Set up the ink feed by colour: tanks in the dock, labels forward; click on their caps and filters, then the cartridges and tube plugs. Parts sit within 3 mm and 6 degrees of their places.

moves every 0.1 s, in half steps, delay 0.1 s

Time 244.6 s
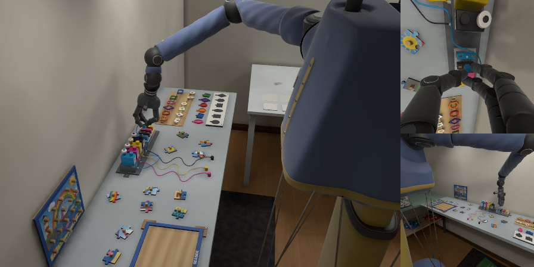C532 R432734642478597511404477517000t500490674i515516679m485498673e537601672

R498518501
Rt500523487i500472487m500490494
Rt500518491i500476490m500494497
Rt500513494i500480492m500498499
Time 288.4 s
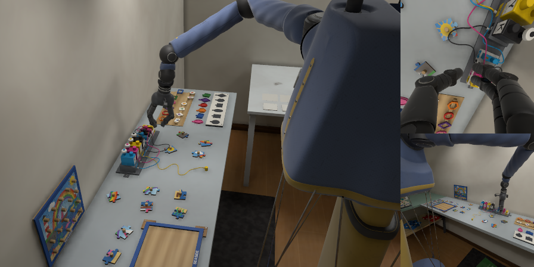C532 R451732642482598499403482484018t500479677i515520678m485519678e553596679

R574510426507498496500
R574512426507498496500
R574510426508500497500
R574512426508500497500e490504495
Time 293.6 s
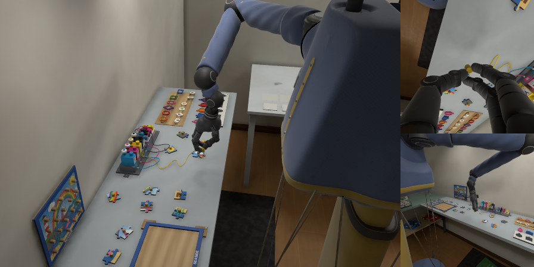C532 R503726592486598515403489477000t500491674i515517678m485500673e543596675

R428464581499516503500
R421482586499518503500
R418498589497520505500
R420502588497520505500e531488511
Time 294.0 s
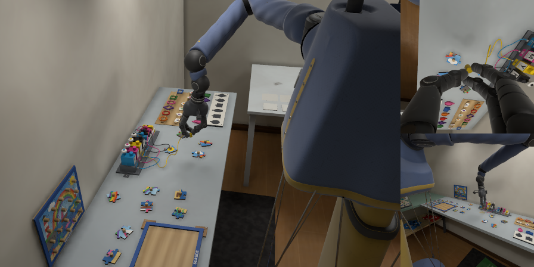C532 R489720607486598514402487488000t500491674i515517678m485500673e551592678

R421504590497518505500e524488509
R420504588497518505500e517492507
R421506590498520507500e515498506
R420506588498520507500e506498504
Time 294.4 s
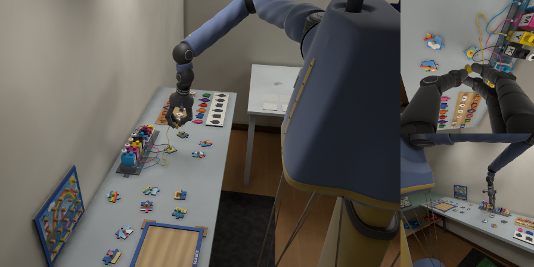C532 R470720628484598514401484504000t500491674i515517678m485500673e556591680

R422508588500518506500e499502503
R420506588500518506500e490496497
R420508588500518506500
R420510588499516504500
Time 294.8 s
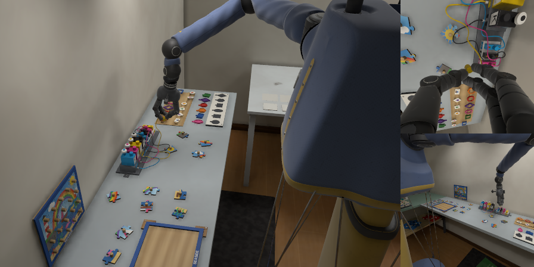C532 R454721646483597515404480518000t500491674i515517678m485500673e553591679

R424522587499516504500
R425534583500514506500
R439554569500512506500e465518484
R452568552501510504500
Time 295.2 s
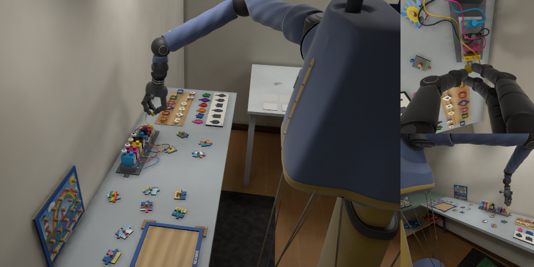C532 R440725661482597516406478527000t500491674i515517678m485500673e547594677

R474562530501506504500
R489546512
R499526503
hold
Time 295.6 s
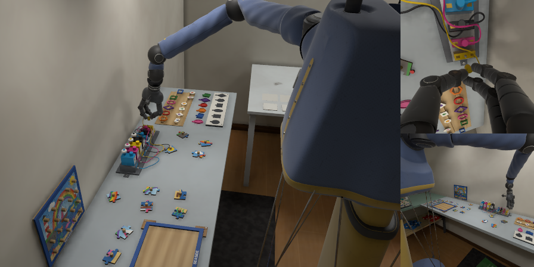C532 R435736667481597517408477530000t500491674i515517678m485500673e541599674

hold
hold
hold
hold
R496508489497500505500
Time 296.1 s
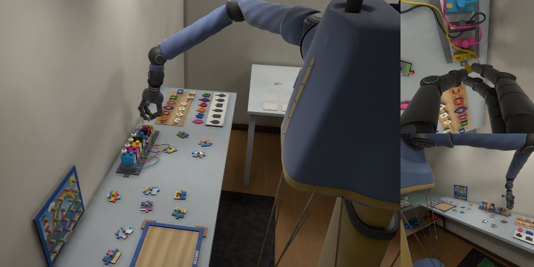C532 R435736666481597517408476530000t500491674i515517678m485500673e541599674

R495512479496500508500
R495516480498500507500
R495514487
R498514494
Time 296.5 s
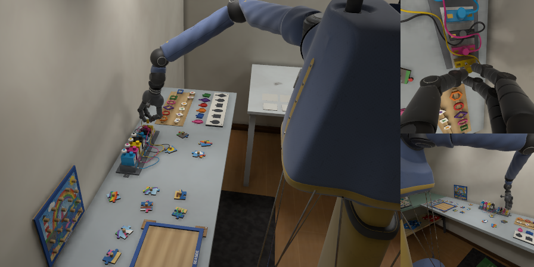C532 R435738662477596516409473530000t500491674i515517678m485500673e542600674

R498514501
R499516503
R499516503498496501500
R497514505497470499500e515490508
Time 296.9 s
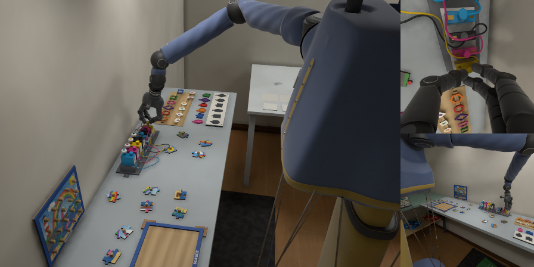C532 R434740662476596516409473530000t500491673i515517678m485500673e542601674

R498514507499440498500e523484511
R496514508499426498500e523484511
R497514510500428500500e520490510
R498514507500452500500
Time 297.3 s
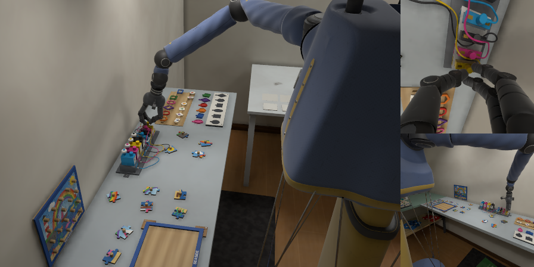C532 R434740662472596504405473486000t500491673i515518678m485500673e545599676

hold
hold
hold
R503516501499530498500
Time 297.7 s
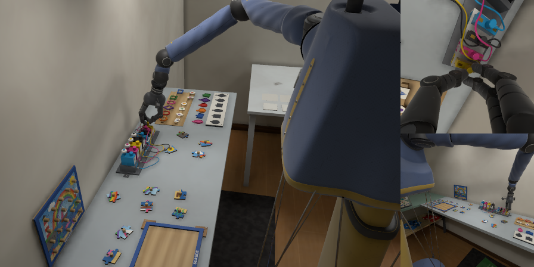C532 R434740662471596501407472478000t500492673i515518678m485500673e546599676

R506518498500562500500
R507518496500576500500e487512494
R505520496500568500500e480510490
R503520501501516497500e495502497
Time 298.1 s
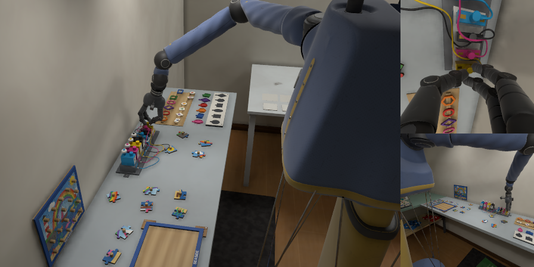C532 R435741662474596513407472522000t500492673i515518678m485500673e543601675

R501520508501460497500e515492508
R501522510501436497500
R501522510501444497500
R502522506499486498500
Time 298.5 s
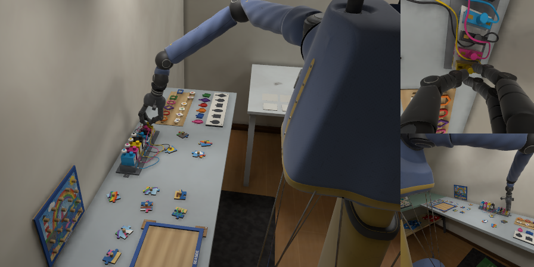C532 R434741662471596505404472490000t500493672i515519679m485500673e546600676

R504522501499532498500
R506522498501562497500e485512492
R505520496501564497500e480510490
R503518501501514497500e497500499
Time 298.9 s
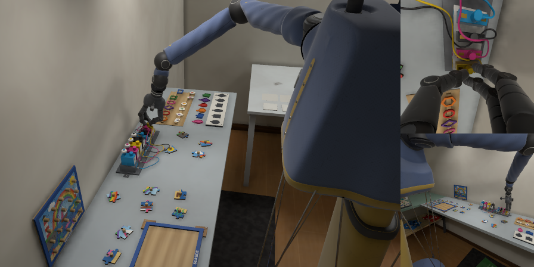C532 R435742662475596513407472522000t500493672i515519679m485500673e543602675

R500518506501460497500e515492508
R501518510501436497500e520488510
R499518509499440498500e515488508
R497510505499462498500
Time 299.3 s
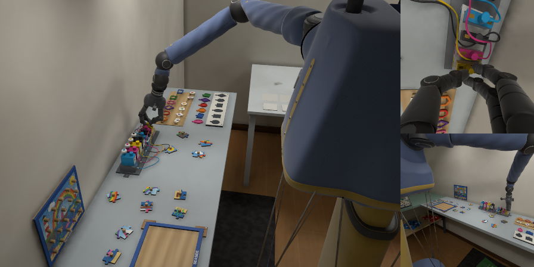C532 R434742662471596504405472490000t500493672i515519679m485501673e545600676

R495502504501484497500
R496500501
hold
hold
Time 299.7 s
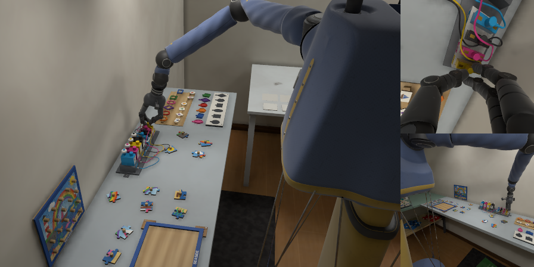C532 R434742662472596503405473483000t500492673i515519679m485500673e545599676

Rt500518490i500477491m500490495
Rt500506497i500492497m500496498
Rt500499500i500501500m500501500
R499504503t500498500i500502500m500502500
Rt500498500i500503500m500503500
Rt500497499i500503499m500504500
Ri500503499
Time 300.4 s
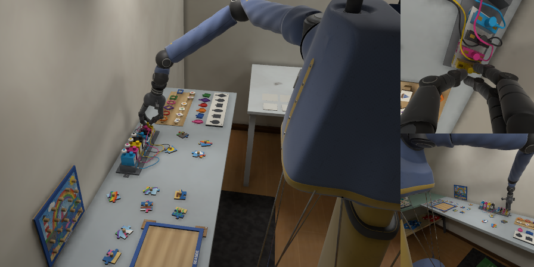C532 R434741662472596503405473483000t500489673i515522679m485503673e545599676

Rt500498500i500502500m500504501
R499502503t500496502i500498500m500510503
R499492503t500494503i500496500m500511504
R499482503t500494503m500510503
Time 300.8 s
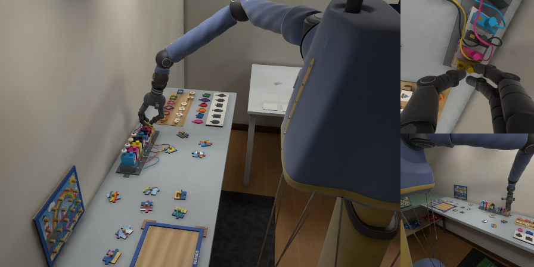C532 R434740662472596503405473483010t500484674i515522679m485512676e546599676

R499480504496500495500t500495502m500506502
R503484508493500492500m500504501
R507494515490500489500
R514502516489502487500
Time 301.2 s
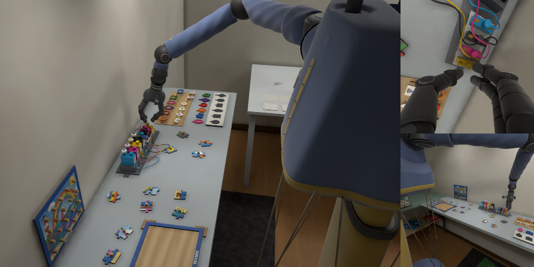C532 R435736663476597499404477484017t500480676i515520678m485518678e546597676

R511508513490502491500
R506512506494500496500
R504518505
R501518504499500498500
